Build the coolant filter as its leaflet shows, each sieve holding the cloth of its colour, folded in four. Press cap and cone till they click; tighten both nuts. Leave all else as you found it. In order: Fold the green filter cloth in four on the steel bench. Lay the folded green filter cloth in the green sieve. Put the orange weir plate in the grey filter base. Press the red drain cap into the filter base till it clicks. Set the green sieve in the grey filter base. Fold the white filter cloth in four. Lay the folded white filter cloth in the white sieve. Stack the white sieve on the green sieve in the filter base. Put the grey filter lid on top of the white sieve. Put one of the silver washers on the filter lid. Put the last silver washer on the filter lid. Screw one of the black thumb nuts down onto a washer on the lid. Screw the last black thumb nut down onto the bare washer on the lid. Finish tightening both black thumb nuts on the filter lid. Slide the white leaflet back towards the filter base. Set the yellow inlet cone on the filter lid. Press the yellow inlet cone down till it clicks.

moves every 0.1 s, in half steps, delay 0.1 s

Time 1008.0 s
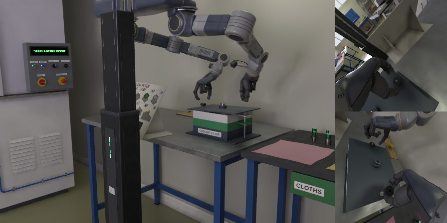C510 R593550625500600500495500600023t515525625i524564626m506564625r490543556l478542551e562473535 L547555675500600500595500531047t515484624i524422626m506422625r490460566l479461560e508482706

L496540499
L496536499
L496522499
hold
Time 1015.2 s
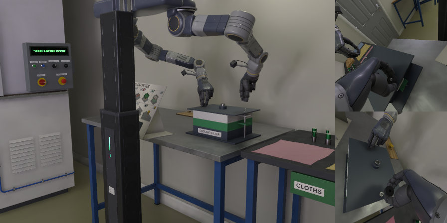C510 R593550625500600500495500600023t515525625i524564626m506564625r490543556l478542551e562473535 L547563674500600500478500597021t513472624i523437625m505435625r490457556l478458551e477492732

L500498503500482500500
L500498503501462498500
L500500503501454498500
L500500503501454498500e479480517
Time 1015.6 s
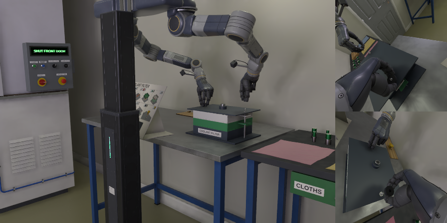C510 R593550625500600500495500600023t515525625i524564626m506564625r490543556l478542551e562473535 L547563674500600500460500592021t514472624i523436625m505435625r490457556l478458551e474492733

L499500504501454498500
L499500504500456500500
L499500504500474500500
L499500504503492500500
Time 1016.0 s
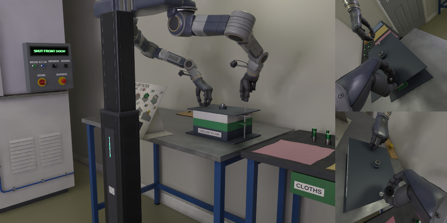C510 R593550625500600500495500600023t515525625i524564626m506564625r490543556l478542551e562473535 L547563674500600499433501574021t514472624i523436625m505435625r490457556l478458551e471487736

L499498504503498500500
hold
hold
L499500504503480500500t507461482i497523491e505482504
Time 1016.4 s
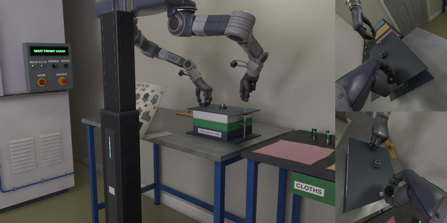C510 R593550625500600500495500600023t515525625i524564626m506564625r490543556l478542551e562473535 L547563674500600500432500573022t514472624i523436625m505435625r490457556l478458551e471486737

L499500504503462500500
L499500504500456500500
L498500503500458500500
L498500503500472500500e490522497
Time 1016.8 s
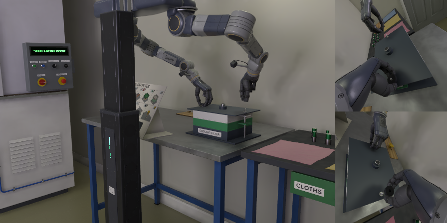C510 R593550625500600500495500600023t515525625i524564626m506564625r490543556l478542551e562473535 L547563674500600500415500553021t515472624i524436625m506435625r490457556l478458551e471484737

hold
L498500503
hold
Lt504470488i497518493m500514494
Lt501489497i499506498m500505498
Lt500501500i500499500m500499500
Lt500502500i499498500m500498500
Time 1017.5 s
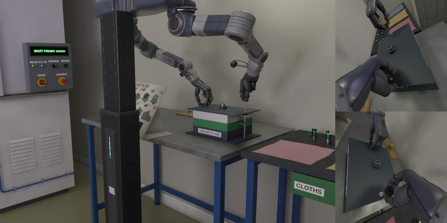C510 R593550625500600500495500600023t515525625i524564626m506564625r490543556l478542551e562473535 L547563674500600499411500546022t515472624i525436625m506434625r490457556l478458551e469487737

L498500503t500503500i499497500m500497500
Lt500504500i499496500m500496500
Lt500511500i499488499m500488500r500502504l501502503
Lt500509500i499488499m501491500r500501504l500501503
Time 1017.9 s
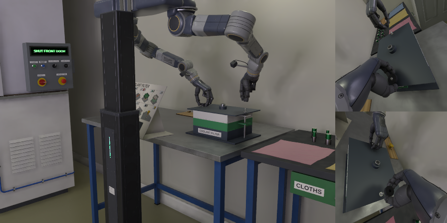C510 R593550625500600500495500600023t515525625i524564626m506564625r490543556l478542551e562473535 L547563675500600500411500546029t515476624i525432626m505431625r490457556l478458551e469487737

Lt500506500i499493500m501495500r500502507l500501504
Lt500501500i500499500r500500504l500501502
Lr500500504l501502504
Lr500500502
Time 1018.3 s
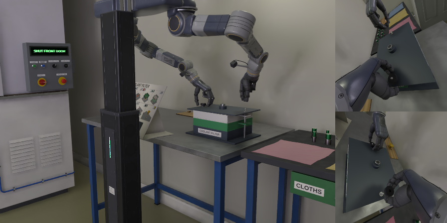C510 R593550625500600500495500600023t515525625i524564626m506564625r490543556l478542551e562473535 L547563675500600500411500546047t515484624i524422625m506423625r490459563l478460555e469487737

Lr500500502l501501504
Ll500500502
Lr500501501
R497500500 Lr500501501
R497506500
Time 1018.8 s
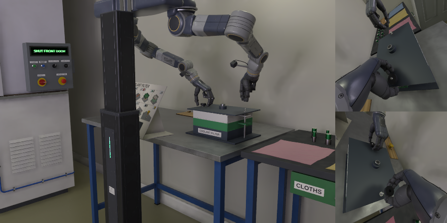C510 R593550625500600500495500600023t515525625i524564626m506564625r490543556l478542551e562473535 L547563675500600500411500546046t515484624i524422625m506423625r490459565l479461559e469487737

R497514500
R497518500
R497518500
R497518500
